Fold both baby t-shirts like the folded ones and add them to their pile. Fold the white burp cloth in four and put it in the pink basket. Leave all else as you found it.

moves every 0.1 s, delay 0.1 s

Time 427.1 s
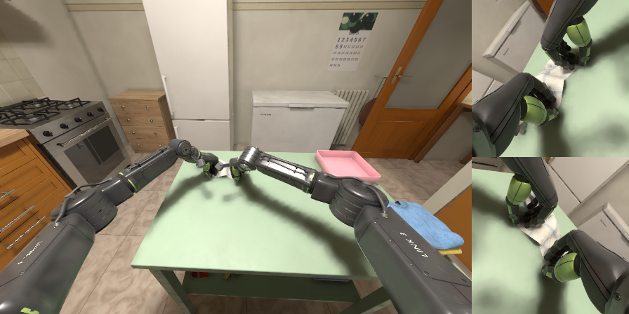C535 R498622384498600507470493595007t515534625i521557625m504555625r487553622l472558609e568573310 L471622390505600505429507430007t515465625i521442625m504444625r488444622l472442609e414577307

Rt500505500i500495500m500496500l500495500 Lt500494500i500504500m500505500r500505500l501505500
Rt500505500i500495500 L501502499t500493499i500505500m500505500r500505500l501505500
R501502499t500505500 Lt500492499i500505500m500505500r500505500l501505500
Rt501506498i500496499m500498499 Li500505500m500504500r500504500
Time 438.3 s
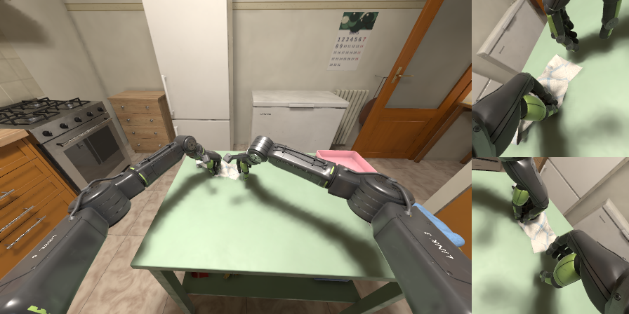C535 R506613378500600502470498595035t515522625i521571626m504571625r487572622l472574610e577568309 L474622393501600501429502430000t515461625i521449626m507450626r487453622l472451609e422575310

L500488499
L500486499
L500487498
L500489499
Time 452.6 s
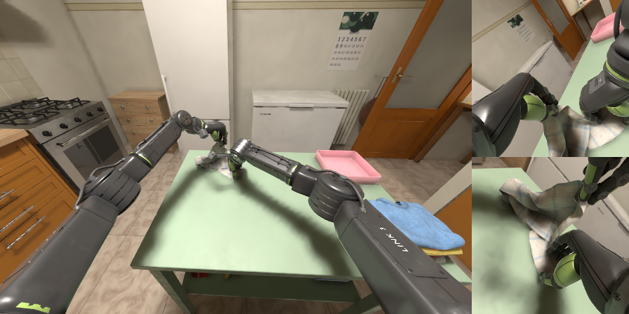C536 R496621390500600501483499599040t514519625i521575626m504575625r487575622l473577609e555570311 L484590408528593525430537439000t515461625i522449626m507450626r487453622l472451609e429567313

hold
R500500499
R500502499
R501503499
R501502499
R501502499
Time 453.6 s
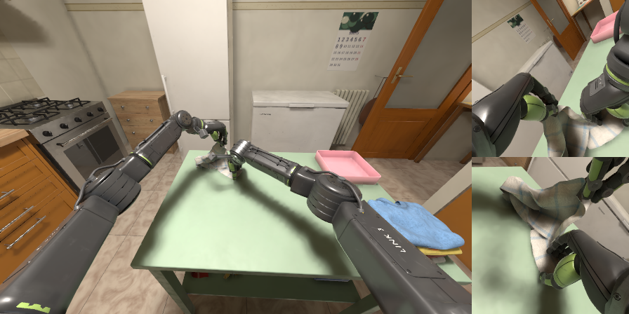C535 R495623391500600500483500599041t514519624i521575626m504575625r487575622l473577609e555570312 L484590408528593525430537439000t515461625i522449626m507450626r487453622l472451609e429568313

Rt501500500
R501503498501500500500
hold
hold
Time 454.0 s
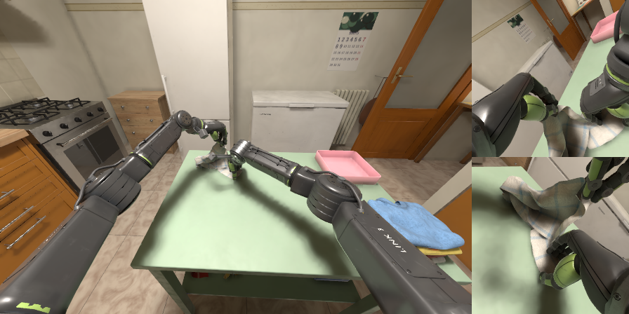C535 R495623391500600501483499599041t515519624i521574626m504575625r487575622l473577609e555570311 L484590408528593525430537439000t515461625i522449626m507450626r487453622l472451609e429567313

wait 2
R501501499500501500500
R501499499499501500500t502500500
R501497500
R500496501499500500500t501500500
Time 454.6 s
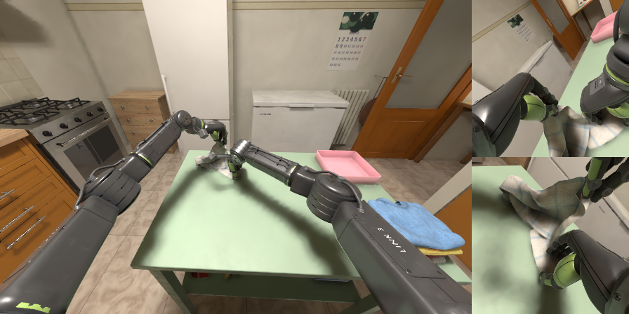C536 R496623391500600499484501599040t516519624i521574626m504575625r487575622l473577609e554570311 L484590408528593525430537439000t515461625i522449626m507450626r487453622l472451609e429567313

R500496502498500500500t499500500
R499498503
R500501502
R500502500
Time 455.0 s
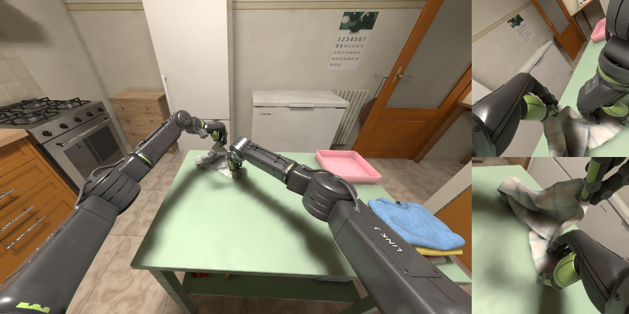C536 R495622392500600497484503599040t515519624i521574626m504575625r487575622l473577609e552569311 L484590408528593525430537439000t515461625i522449626m507450626r487453622l472451609e429567313

R501502499
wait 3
R501502498
R501503498
hold
hold
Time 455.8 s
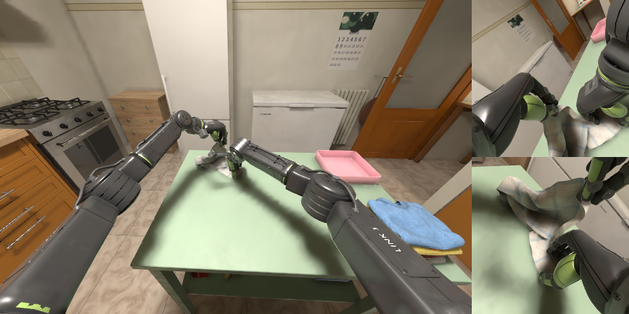C535 R495623393499600498484502599040t515519624i521574625m504575625r487575622l473577609e551570312 L484590408528593525430537439000t515461625i522449626m507450626r487453622l472451609e429568313

R501504498
Ri501502500
Rm501500501
R501504498499500499500
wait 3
R501503497i500503501
hold
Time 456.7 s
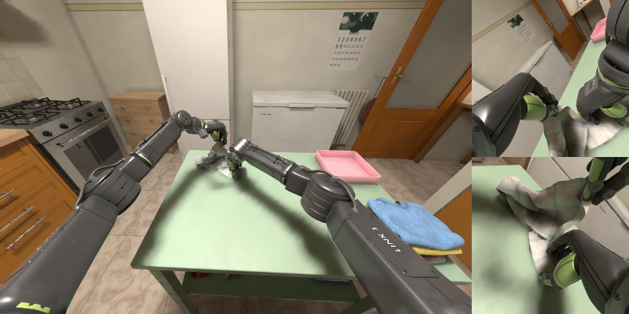C535 R495623393500600499484501599039t515519624i522574625m504574625r487575622l473577609e551570312 L484590408528593525430537439000t515461625i522449626m507450626r487453622l472451609e429568313

Rm500501501
Ri499503501
R501504498
hold
R502504498500500500500
Ri500503500
hold
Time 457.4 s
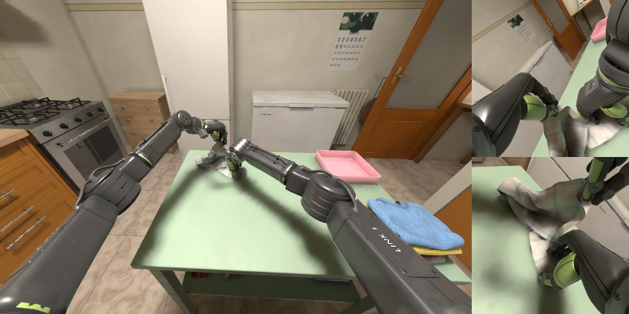C535 R495623393500600499483501599040t515519624i520574626m504574626r487575622l473577609e551570312 L484590408528593525430537439000t515461625i522449626m507450626r487453622l472451609e429568313

hold
Ri501502500
hold
Rm499502500
hold
Ri500501500
hold
Rt500505500i500496500m500496500r500495500l500495500
hold
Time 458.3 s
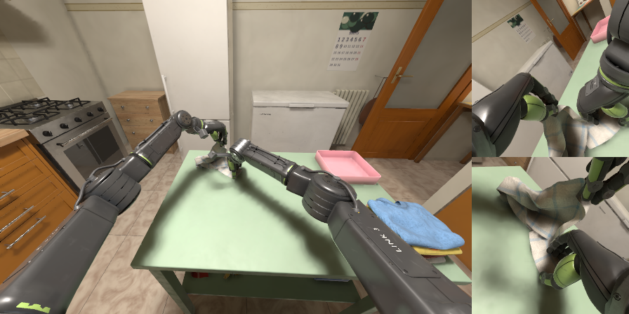C535 R495623393500600499483500599041t515520624i521576625m504575625r487575622l473577609e552570312 L484590408528593525430537439000t515461625i522449626m507450626r487453622l472451609e429568313

Ri500495500m500495500r500495500l500495500
Rt500504500i500495500m500495500r500495500l500495500
Rt500504500i500495500m500495500r500495500l500495500
Rt500505500i500495500m500495500r500495500l500495500
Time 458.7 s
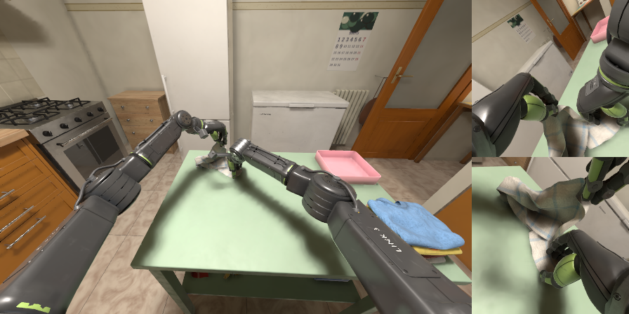C535 R495623393500600499483501599033t515523624i521572625m504570625r487569622l473571609e552570312 L484590408528593525430537439000t515461625i522449626m507450626r487453622l472451609e429568313

R501504498t500505500i500495500m500495500r500495500l500495500
Rt500506500i500495500m500495500r500495500l500495500
Rt500506500i500495500m500495500r500495500l500495500
Rt500507499i500495500m500495500r500495500l500495500
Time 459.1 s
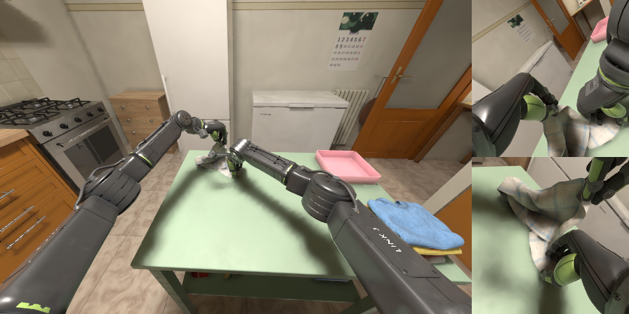C535 R495623393500600499483501599026t515525625i521566625m504564625r487562622l473564609e551570312 L484590408528593525430537439000t515461625i522449626m507450626r487453622l472451609e429568314

R502503499t500508499i500495500m500495500r500495500l500495500
Rt500509499i500495500m500495500r500494500l500495500
Ri500495500m500495500r500494500l500495500
R502504497t500504500i500495500m500495500r500494500l500495500
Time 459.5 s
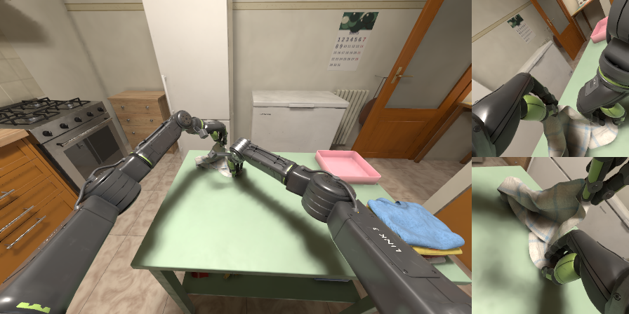C535 R495623393500600499483501599013t515532624i521561626m504557625r487556622l472558609e551570311 L484590408528593525430537439000t515461625i522449626m507450626r487453622l472451609e429567313

Rt500504500i500494500m500495500r500494500l500495500
Rt500504500i500494500m500495500r500495500l500495500
Rt500505500i500494500m500495500l500495500
Rt500505500i500494499m500495500
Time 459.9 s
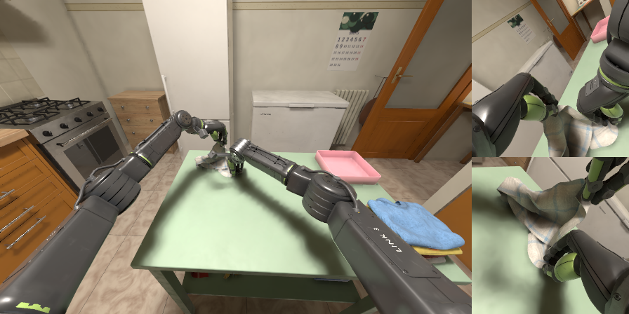C535 R495623393500600499483501599002t515537624i521555626m504551625r487549622l472552609e552570312 L484590408528593525430537439000t515461625i522449626m507450626r487453622l472451609e429568313

Rt500505500i500494499
Rt500505500m501499500
R501504498t502517494i499491497m501495498
Rt504532485i498483493m502490495
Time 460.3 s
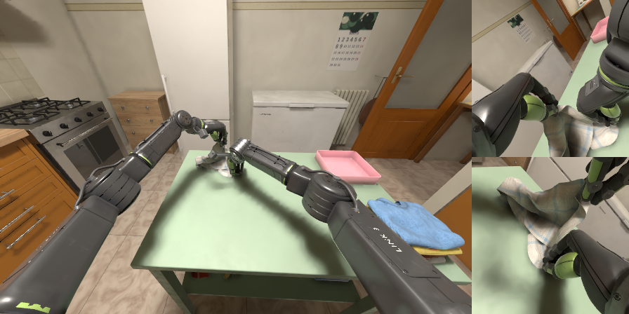C535 R495623393500600499483501599000t515539625i521550625m503549626r487547622l472549609e552570312 L484590408528593525430537439000t515461625i522449626m507450626r487453622l472451609e429568313

R501504498t506542474i497478488m502486492
Rt505541475
Rt505541475m499486492
R502503498t506539476
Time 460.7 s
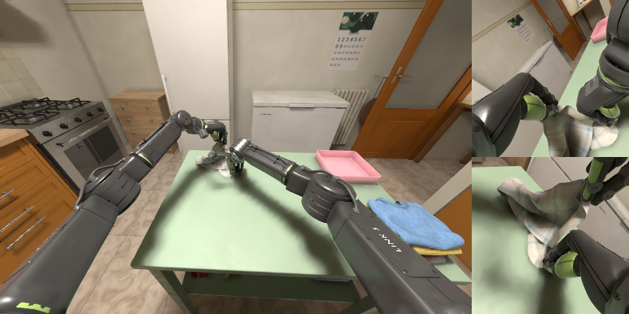C535 R495623393500600499483501599000t514543624i521548625m504549626r487547622l472549609e551570312 L484590408528593525430537439000t515461625i522449626m507450626r487453622l472451609e429568313

hold
hold
R502504498
Rt506538477
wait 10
R502501498
R503498498
R503494498
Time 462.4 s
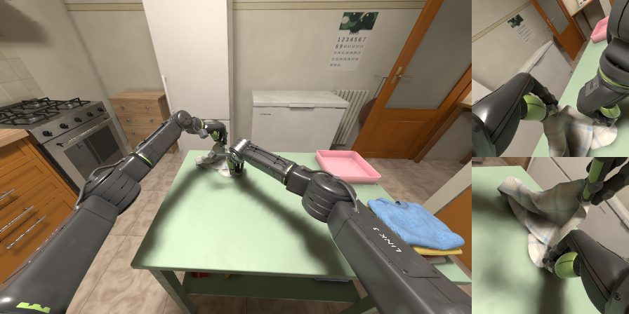C535 R495623392500600499483501599000t515543624i521549625m504549626r487547622l472549609e552570312 L484590408528593525430537439000t515461625i522449626m507450626r487453622l472451609e429567313

R503489497
R502486497
R503487497
R502489498
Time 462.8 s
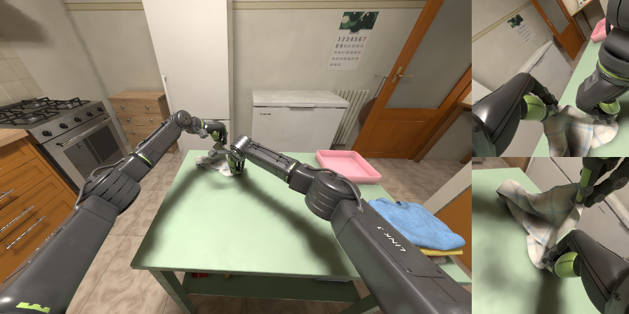C536 R496619392500600499484501599000t515544624i522549625m504549626r487547622l472549609e553569311 L484590408528593525430537439000t515461625i522449626m507450626r487453622l472451609e429567313

R501492499
R501495499
hold
hold
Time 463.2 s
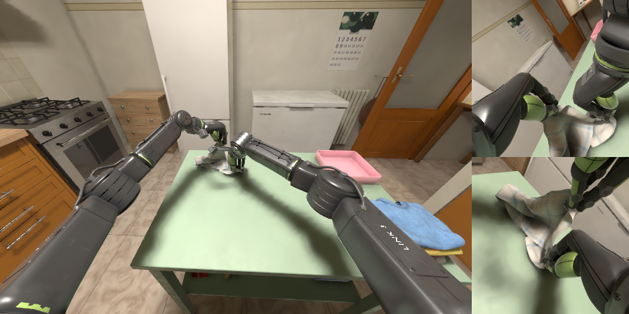C536 R496616391500600499484501599000t515544624i522549625m504549626r487547622l472549609e554567312 L484590408528593525430537439000t515461625i522449626m507450626r487453622l472451609e429568313

hold
R505496498501498500500 L500497498
R510492497502494501500 L499495497
R515487496503491501500 L498492495500499500500
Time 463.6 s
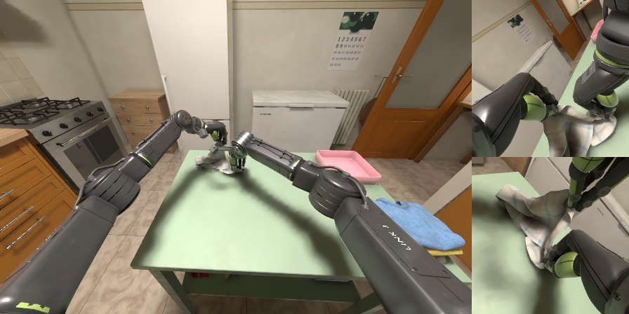C536 R498615391500600499481501598000t515544624i522549625m504549626r487547622l472549609e556567312 L484589408528593525430537439000t515461625i522449626m507450626r487453622l472451609e429567313

R518484494503488501500 L498490493499499500500
R520480494503487501500 L497488493499499501500
R520479494503486501500 L497487493
R518479493503486501500 L497487491499499500500
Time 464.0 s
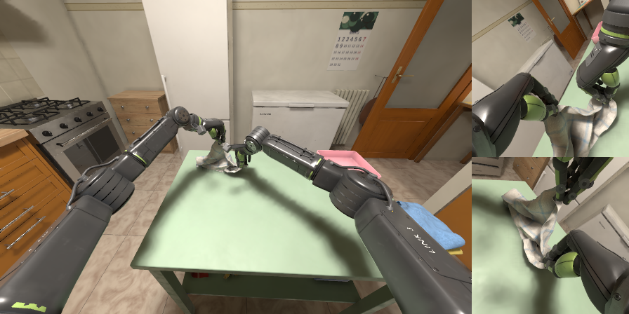C536 R505609390498600504464496593000t514544624i522549625m504549626r487547622l472549609e568567311 L483585406527593524431536437000t515461625i522449626m507450626r487453622l472451609e426566312

R516479493503487502500 L496487490499498500500
R516478493503487502500 L496486490
R515477493503487501500 L497485490500499501500
R515475492502486501500e516492495 L497483489499499501500
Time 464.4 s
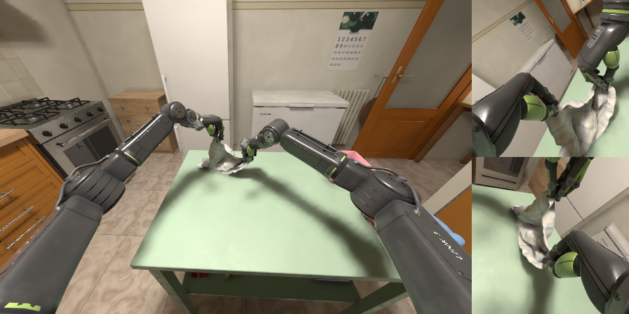C536 R512600388495600508447491584000t514544623i522549625m504549626r487547622l472549609e578565308 L481580402526594524432535436000t515461625i522449626m507450626r487453622l472451609e421565311

R514474491502486502500e514492496 L496482488499499501500
R513472491502487502500e511492497 L496482486499499501500
R512472491502487502500e509493497 L496480485499499501500
R511470491502487502500 L496479485499498500500
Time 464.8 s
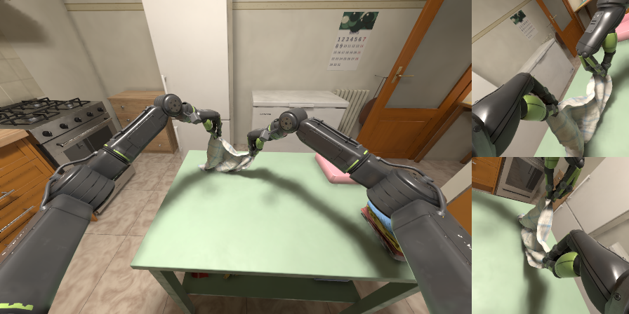C536 R517589384491599510431487571000t514544623i522549625m504549626r487547622l472549609e585562306 L479573397524594523433533434000t515461625i522449626m507450626r487453622l472451609e417563310

R511470490502488502500 L496478484
R510470489501488502500 L496479483499499501500
R509470489501487502500 L497478482499499501500e490487496
R509470489502487502500 L499480481500499501500
